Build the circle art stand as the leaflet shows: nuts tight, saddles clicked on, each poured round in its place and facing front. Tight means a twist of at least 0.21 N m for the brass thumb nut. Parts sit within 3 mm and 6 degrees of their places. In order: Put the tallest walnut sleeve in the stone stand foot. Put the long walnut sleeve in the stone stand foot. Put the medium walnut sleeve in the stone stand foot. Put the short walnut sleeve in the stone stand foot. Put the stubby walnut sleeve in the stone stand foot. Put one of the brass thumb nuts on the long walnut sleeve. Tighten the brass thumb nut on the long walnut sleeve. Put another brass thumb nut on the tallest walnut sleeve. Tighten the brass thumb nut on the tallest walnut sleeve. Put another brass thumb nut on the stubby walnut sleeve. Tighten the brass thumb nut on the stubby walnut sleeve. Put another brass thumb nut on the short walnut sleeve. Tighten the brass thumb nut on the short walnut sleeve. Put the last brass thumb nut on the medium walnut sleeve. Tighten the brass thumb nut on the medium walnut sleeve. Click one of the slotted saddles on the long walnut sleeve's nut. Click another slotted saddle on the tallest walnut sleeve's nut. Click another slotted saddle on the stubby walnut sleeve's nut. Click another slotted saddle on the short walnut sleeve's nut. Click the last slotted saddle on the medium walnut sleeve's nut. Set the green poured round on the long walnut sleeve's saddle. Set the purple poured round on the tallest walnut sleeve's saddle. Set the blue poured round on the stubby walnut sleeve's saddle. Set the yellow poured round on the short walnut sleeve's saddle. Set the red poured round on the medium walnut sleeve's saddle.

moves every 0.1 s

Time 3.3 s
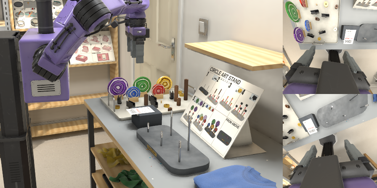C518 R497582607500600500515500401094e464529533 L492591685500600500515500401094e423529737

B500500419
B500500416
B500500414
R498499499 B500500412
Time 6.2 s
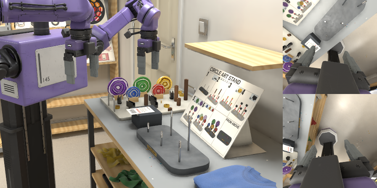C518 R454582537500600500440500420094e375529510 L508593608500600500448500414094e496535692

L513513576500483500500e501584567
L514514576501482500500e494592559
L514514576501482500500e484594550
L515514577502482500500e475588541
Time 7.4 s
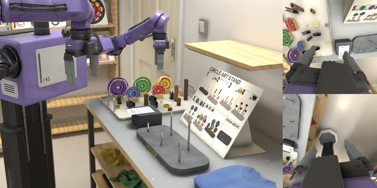C518 R454582537500600500440500420094e375529510 L523607688500600499510499400094e463589732

L514513579502482500500e464491509
L513512577501482500500e470488507
L513511573501483499500e479492504
L511509562501486499500e487497502
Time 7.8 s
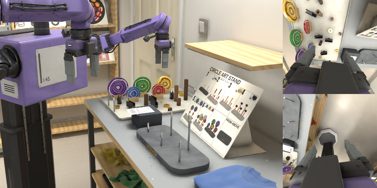C518 R454582537500600500440500420094e375529510 L527611710499600499527499404094e453586734

L509507548501489499500
L505505529
L503502514
L501500505501499500500
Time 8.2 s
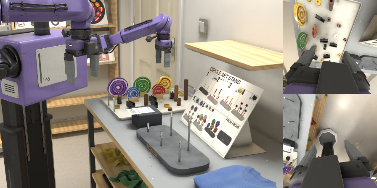C518 R454582538500600500440500420094e375529510 L529613722500600499536499407094e451587734

L500499501
hold
hold
L509505505500500500486
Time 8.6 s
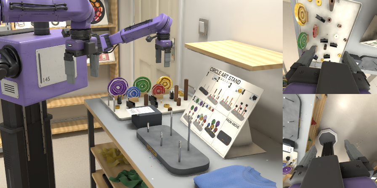C518 R454582537500600500440500420094e375529510 L529613722500600500537500407093e451586734

L519510510500500500464
L533518518
L543524524500500500485
L550529529
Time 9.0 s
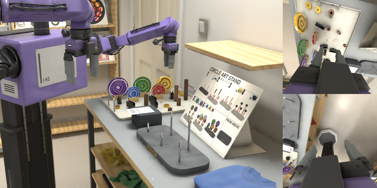C518 R454582537500600500440500420094e375529510 L540619728499600499537500407043e458588733

L553530531501499499494e545506486
L553530530e547500484
L550528528e545493483
L542523524e538488484
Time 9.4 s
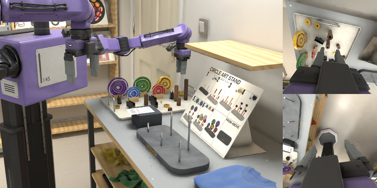C518 R454582538500600500440500420094e375529510 L557629738499600499537500407037e474588728

L532516519e529489486
L519509512e517493491
hold
hold
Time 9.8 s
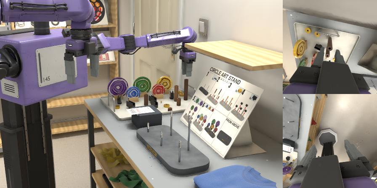C518 R454582537500600500440500420094e375529510 L563632742500600500537500407037e482585724

hold
hold
hold
L500512500
L499523500
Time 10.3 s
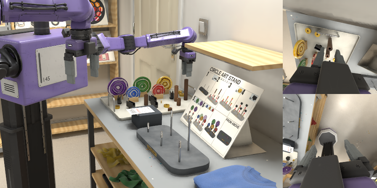C518 R454582537500600500440500420094e375529510 L563633742500600500537500407037e482585724

L499531500
L500530500
L500520500
L500510500
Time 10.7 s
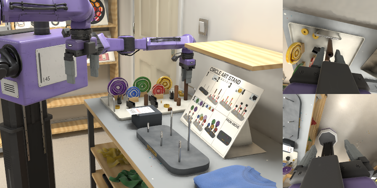C518 R454582538500600500440500420094e375529510 L563642742500600500538500407037e481586724

hold
L500500500500500500492
hold
L500500500500500500492
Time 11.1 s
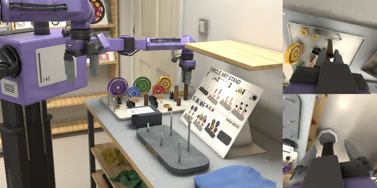C518 R454582537500600500440500420094e375529510 L563643742500600500538500407029e481586724

L500500500500500500492
L500500500500500500492
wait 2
L500500500500500500492
hold
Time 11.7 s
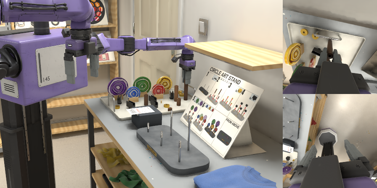C518 R454582537500600500440500420094e375529510 L563643742500600500537500407021e481586724

hold
L500488500
L499475499
L499456498
L496443496
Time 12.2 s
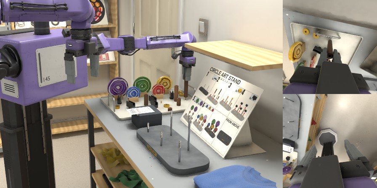C518 R454582538500600500440500420094e375529510 L563637742500600500538500407021e481586724

L492431492
L486425487
L477428478
L469435470
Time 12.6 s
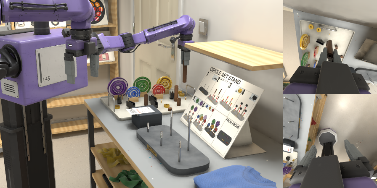C518 R454582537500600500440500420094e375529510 L559613738501600500538500407021e480584725

L458450460e470485517
L450464452e458476521
Re500501500 L444478443e449469521
L443486436e450470516
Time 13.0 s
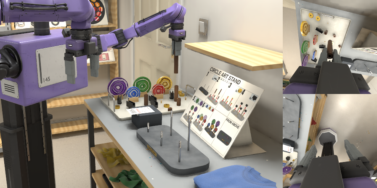C518 R454582538500600500440500420094e375529510 L545599724501600501538501407021e468578731

L447492431
L452494428
L460495424
L466495422e504486498
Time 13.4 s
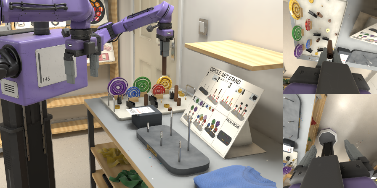C518 R454582537500600500440500420094e375529510 L528596701501600501538501407021e457571734

L474495419e521488494
L480494417e538493489
L488494415e554496482
L495494414e567502473
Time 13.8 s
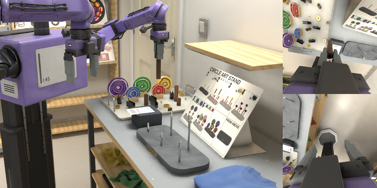C518 R454582537500600500440500420094e375529510 L522595677501600501538501407021e467567731

L502495414e578513461
L507496414e583524448
Re499500500 L513495414498501500500e579523437
L518494415e568511430
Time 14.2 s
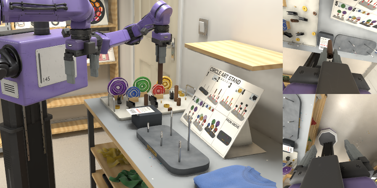C518 R454582537500600500440500420094e375529510 L523593646499600501537501407021e493573716

Re500498500 L522493416e555494429
L523492417e543480430
L524493417e533473430
L526493418e525470428
